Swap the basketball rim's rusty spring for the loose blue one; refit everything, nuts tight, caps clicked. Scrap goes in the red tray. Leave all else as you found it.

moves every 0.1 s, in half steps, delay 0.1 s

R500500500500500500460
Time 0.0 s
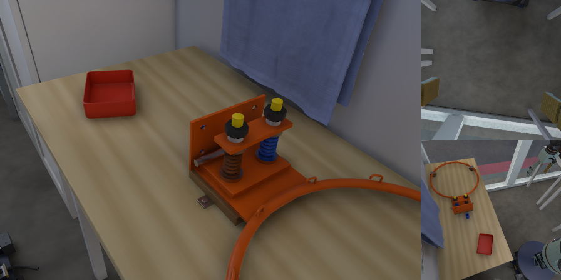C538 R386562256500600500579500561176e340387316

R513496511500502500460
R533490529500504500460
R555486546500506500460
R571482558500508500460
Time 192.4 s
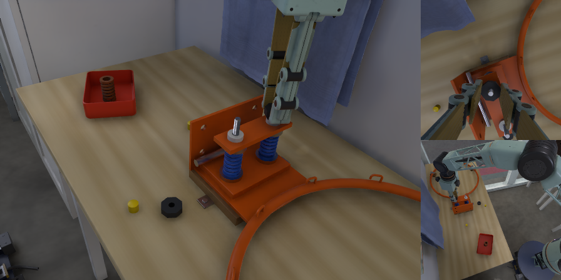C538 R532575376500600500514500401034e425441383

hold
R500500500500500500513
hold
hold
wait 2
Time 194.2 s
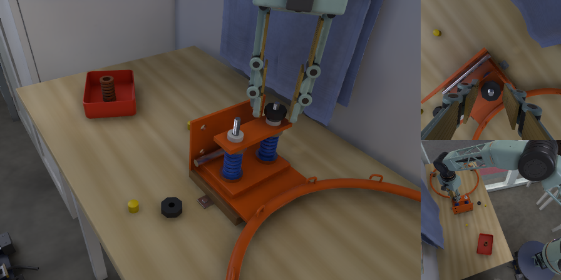C538 R532575376500600500599500489047e425441383

R500500500501420502500
R500500500501418502500
R500500500500418500500
R500500500500420500500
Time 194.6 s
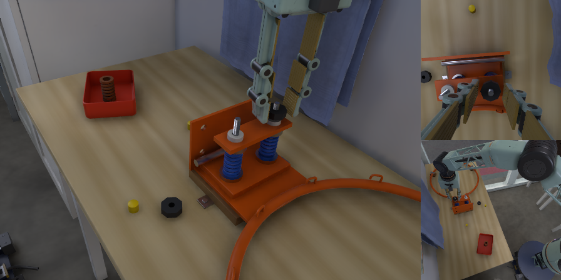C538 R532575376500600500588500548047e425442383

R500500500500420500500
R500500500500420500500
R500500500500420500500
R500500500500420500500
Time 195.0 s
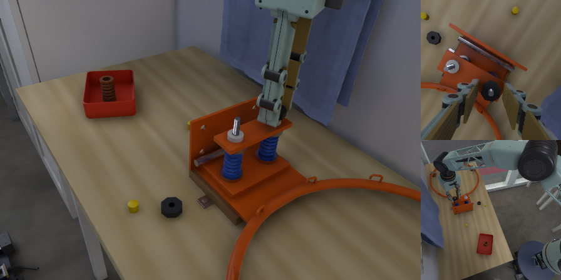C538 R532575376500600500544500590047e425441383

R500502500500420500500
R500498500500420500500
R500498500500420500500
R500500500500420500500
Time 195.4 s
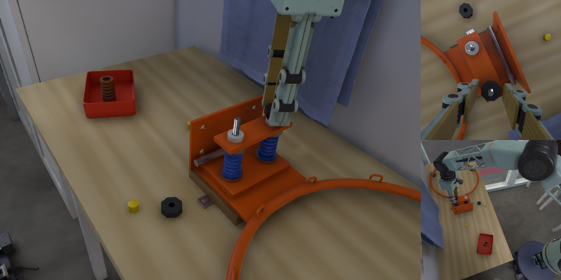C538 R532575376500600500485500599047e425441383

R500500500500420500500
R500500500500420500500
R500500500500420500500
R500500500500420500500
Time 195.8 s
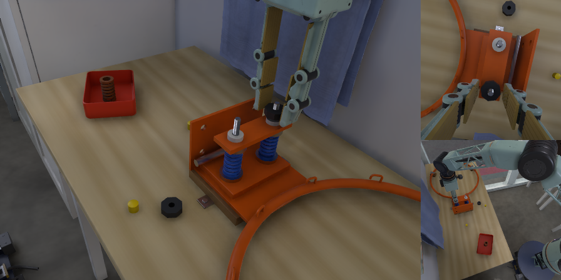C538 R532575376500600500431500573047e425441383

R500500500500420500500
R500500500500420500500
R500500500500418500500
R500500500500420500500
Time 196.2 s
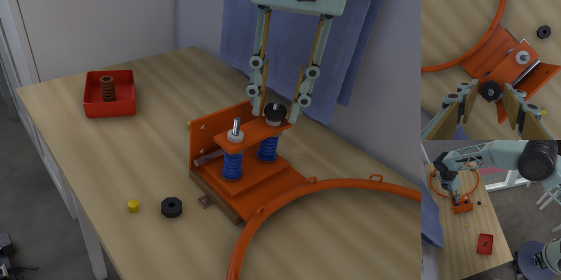C538 R532575376500600500402500520047e425441383

R500500500500420500500
R500500500500420500500
R500500500500420500500
R500500500500420500500
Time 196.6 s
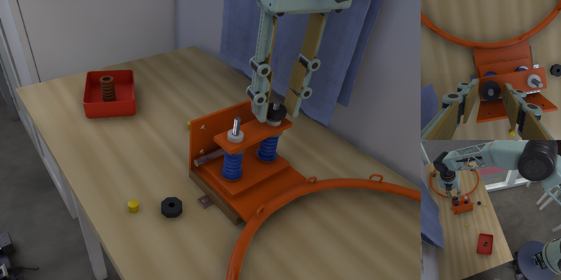C538 R532575376500600500408500460047e425441383

R500500500500420500500
R500500500500438500500
R500500500500470500500
hold
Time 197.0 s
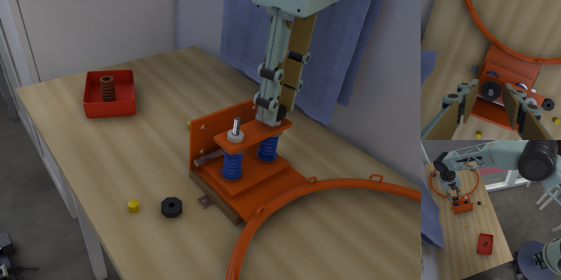C538 R532575376500600500439500420047e425441383

hold
R500500500500502500460
R500500500500500500460
R500500500500500500460
R500500500500500500460
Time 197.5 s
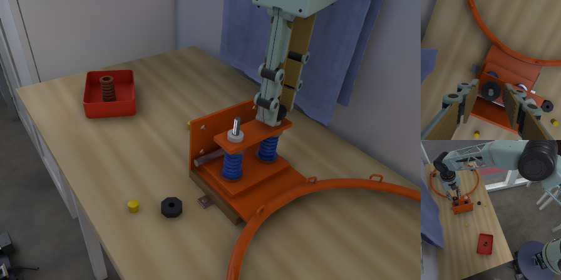C538 R532575376500600500440500420045e425441383

R500500500500500500465
hold
hold
hold
R500500500500506500500
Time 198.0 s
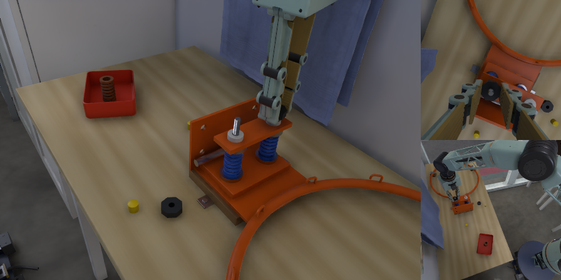C538 R532575376500600500440500420033e425441383

R500500500500534500500
R500500500500564500500
R500500500500578500500
R500500500500580500500
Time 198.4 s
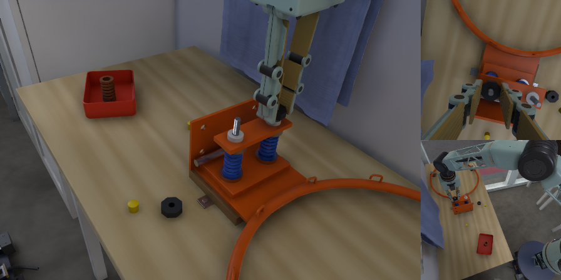C538 R532575376500600500422500437033e425441383

R500500500500580500500
R500500500500582500500
R500500500500582500500
R500500500500580500500
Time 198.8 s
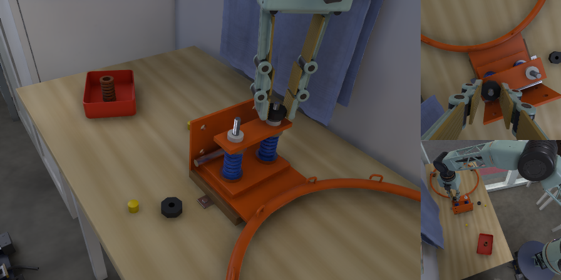C538 R532575376500600500400500494033e425441383

R500500500500580500500
R500500500500580500500
R500500500500580500500
R500500500500580500500
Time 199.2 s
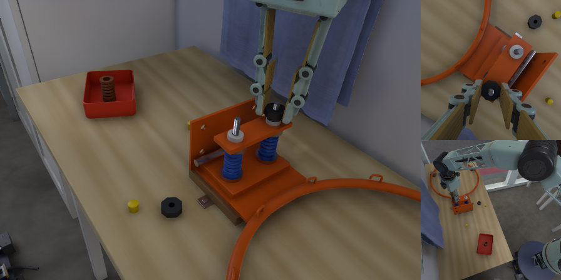C538 R532575376500600500415500552033e425442383

R500500500500580500500
R500500500500580500500
R500500500500580500500
R500500500500580500500
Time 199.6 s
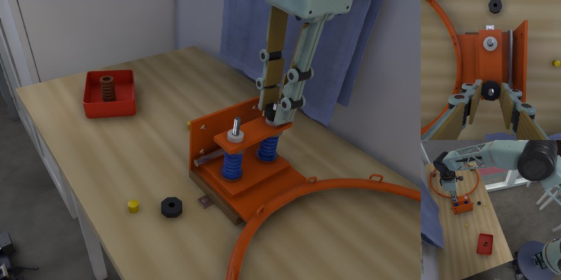C538 R532575376500600500460500592033e425442383

R500500500500582500500
R500500500500582500500
R500500500500580500500
R500500500500580500500
